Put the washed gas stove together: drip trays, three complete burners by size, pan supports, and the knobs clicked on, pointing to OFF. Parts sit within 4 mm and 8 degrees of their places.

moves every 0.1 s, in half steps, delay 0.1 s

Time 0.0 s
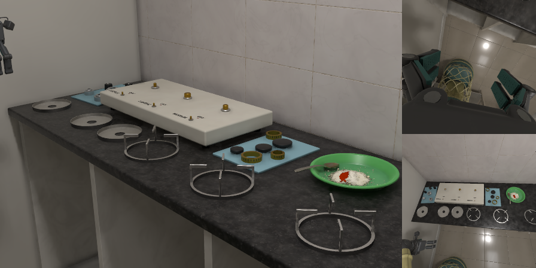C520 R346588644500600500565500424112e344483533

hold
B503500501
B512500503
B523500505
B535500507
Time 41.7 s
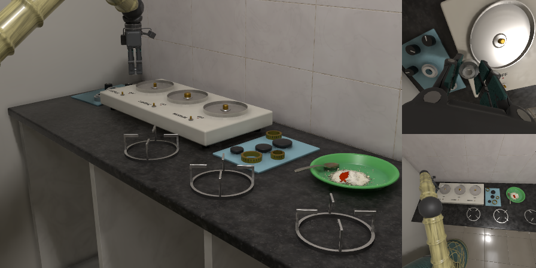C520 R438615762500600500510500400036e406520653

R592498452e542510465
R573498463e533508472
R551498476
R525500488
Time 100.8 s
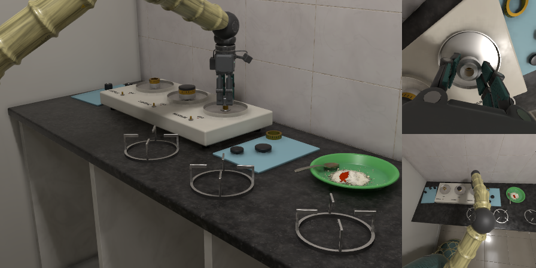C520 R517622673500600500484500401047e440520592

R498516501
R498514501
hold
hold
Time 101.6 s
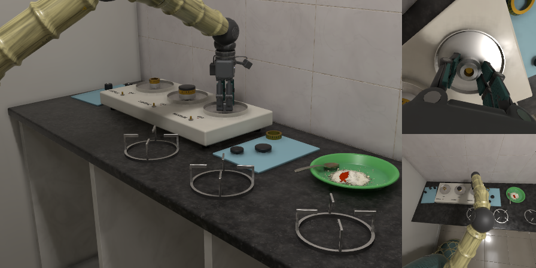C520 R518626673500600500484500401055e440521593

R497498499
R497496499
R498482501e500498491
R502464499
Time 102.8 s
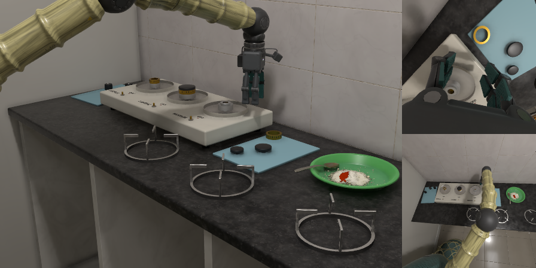C520 R541618658499600500467500406065e445528590

R566556458499514498500
R552564466499512498500
R529560481e519544501
R507544496
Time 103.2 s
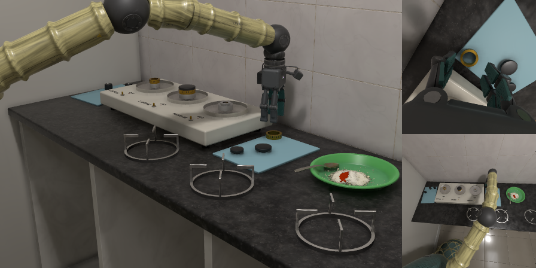C520 R553630649499600500458499409065e451541592

R497520499
R497504502
hold
R498498501500502500500
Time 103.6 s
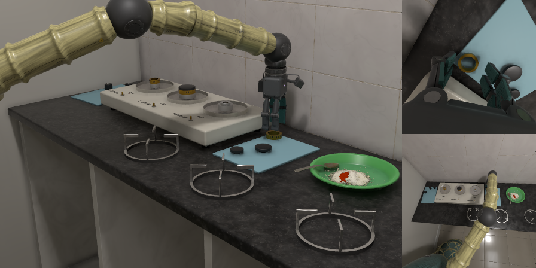C520 R554635649500600500458500409065e453544592

hold
hold
R498514501
R499530503
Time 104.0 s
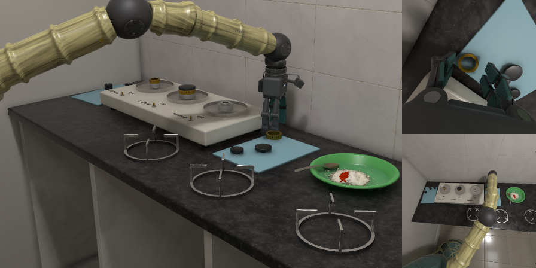C520 R554635649500600500457500410065e453544592

R499538503
R499534503
R498520501
hold
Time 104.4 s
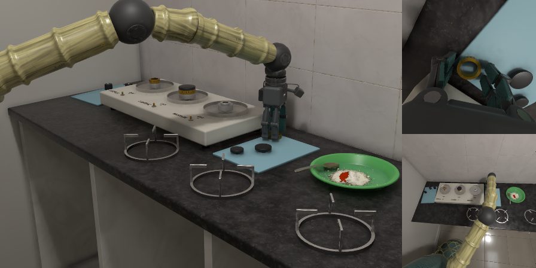C520 R554643649500600500457499410065e454548593

hold
R498498501500500500475
hold
hold
hold
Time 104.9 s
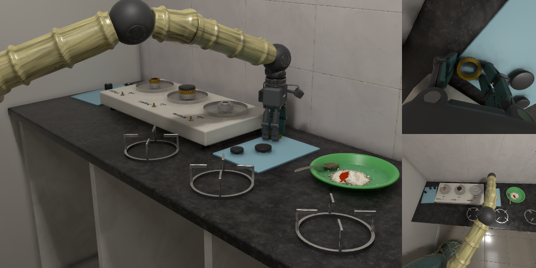C520 R554643649500600500457500410051e454548593

R498496501
R498480501
R498460501
R497430499
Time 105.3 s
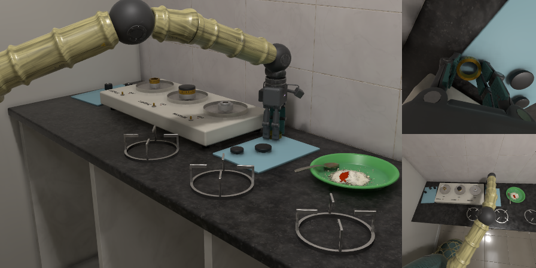C520 R554642649499600500457500410047e454547593

R492408502e486462487
R473408518
R451424530
R433442545
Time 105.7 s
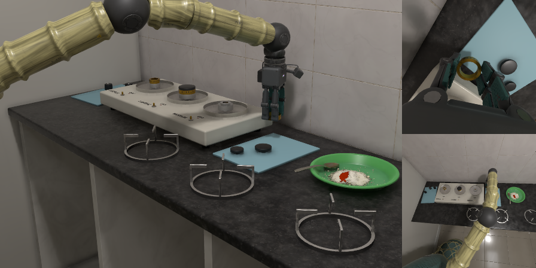C520 R552625650500600500457500410047e451539591

R422458549
R415470553
R413478554e468448500
R415490553e472458504
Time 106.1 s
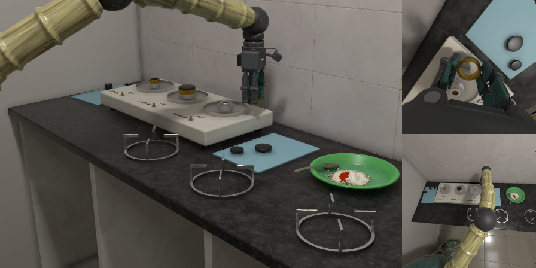C520 R536616661500600500457500410047e443525592

R418502551e474464510
R438508540e481476511
R458510528e489488509
R480506514
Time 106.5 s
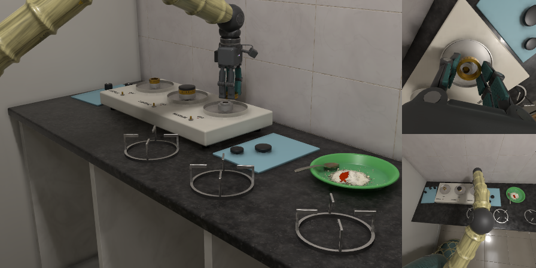C520 R520616671500600500457500410047e438517594

R493502504
hold
hold
R500506504487500505500
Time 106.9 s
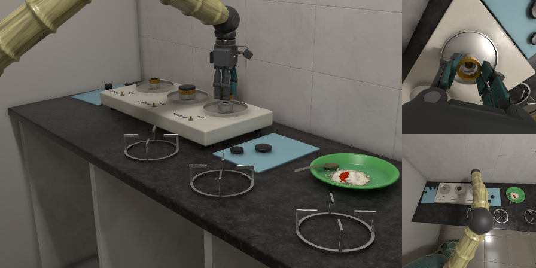C520 R518617673500600500457500410047e437517594

R502514508476500511500
R501518511480498509500
R499514503
R495506491505500497500
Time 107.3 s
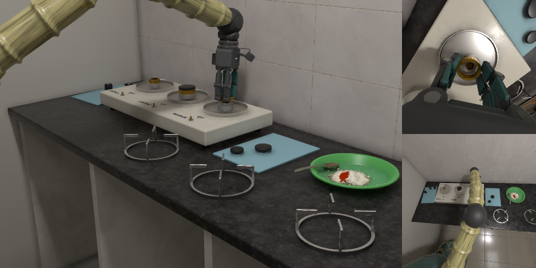C520 R518619674494599488458487410047e438521604

R494504490512502493500
R495504496516500491500
R497506499517500493500
R497504499511500496500
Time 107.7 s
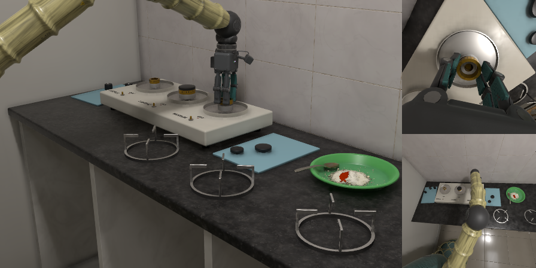C520 R517621673498600495457495410047e438519598

hold
hold
hold
hold
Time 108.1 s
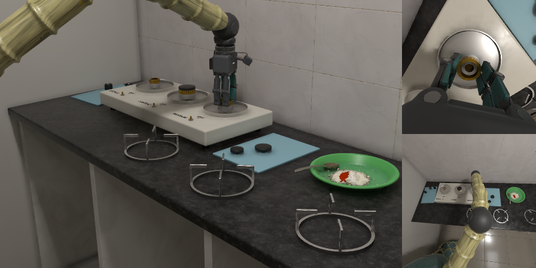C520 R517622673500600500457500410047e438518595

R501500497
hold
hold
hold
